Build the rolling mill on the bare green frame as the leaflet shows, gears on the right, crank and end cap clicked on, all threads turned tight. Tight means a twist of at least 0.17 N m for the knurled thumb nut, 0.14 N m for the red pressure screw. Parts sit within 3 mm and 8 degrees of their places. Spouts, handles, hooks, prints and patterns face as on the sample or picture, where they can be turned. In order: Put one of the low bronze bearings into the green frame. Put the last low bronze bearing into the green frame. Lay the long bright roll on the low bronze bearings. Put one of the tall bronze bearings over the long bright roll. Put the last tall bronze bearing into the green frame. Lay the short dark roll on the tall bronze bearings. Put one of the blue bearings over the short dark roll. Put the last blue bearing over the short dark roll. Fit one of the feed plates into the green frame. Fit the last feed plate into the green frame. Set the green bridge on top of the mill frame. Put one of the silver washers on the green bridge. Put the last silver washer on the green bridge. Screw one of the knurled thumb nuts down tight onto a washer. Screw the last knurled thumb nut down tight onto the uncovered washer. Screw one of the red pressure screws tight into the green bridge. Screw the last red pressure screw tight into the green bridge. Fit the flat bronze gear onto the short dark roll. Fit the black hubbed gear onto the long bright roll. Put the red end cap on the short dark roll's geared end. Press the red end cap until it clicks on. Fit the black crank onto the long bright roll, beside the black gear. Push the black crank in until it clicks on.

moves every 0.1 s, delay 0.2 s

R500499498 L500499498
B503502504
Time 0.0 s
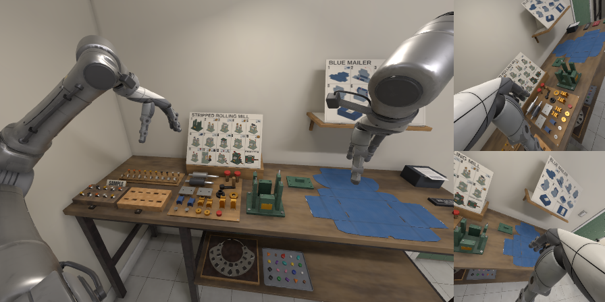C526 R578556341500600500557500582104t509490633i525612635m507613635r489613631e620506253 L451549379500600500443500418104t509510633i525388635m506387635r489387631e379556322 E535526

B510508515
B520518531
B530527547
B538534559
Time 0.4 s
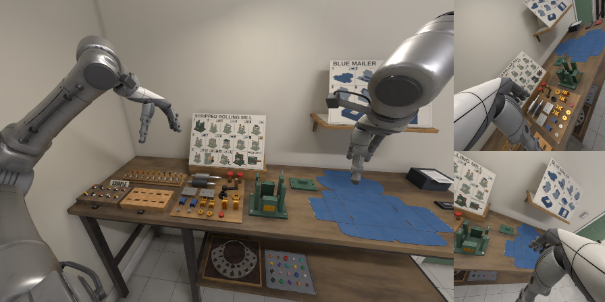C526 R577555342500600500557500582104t509490633i525612635m507613635r489613631e620506253 L451549379500600500443500418104t509510633i525388635m506387635r489387631e380556324 E535526

B543540568
B546544574
B547544576
B546543574
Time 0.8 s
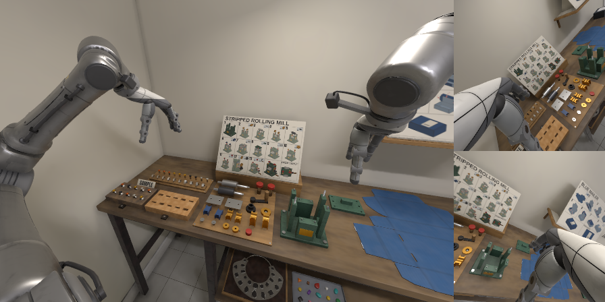C526 R577556342500600500557501582104t509490633i525612635m507613635r489613631e621506247 L451550379500600500443500418104t509510633i525388635m506387635r489387631e382556322 E535526

B542540568
B537534559
B529526547
B520518532
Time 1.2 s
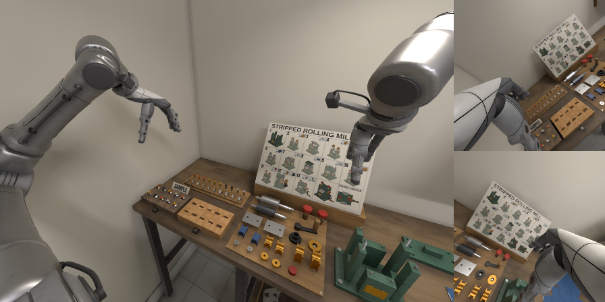C526 R577556341500600499557500582104t509490633i525612635m507613635r489613631e621506247 L451550378500600500443500418104t509510633i525388635m506387635r489387631e382556321 E535526

B510509515
hold
hold
hold
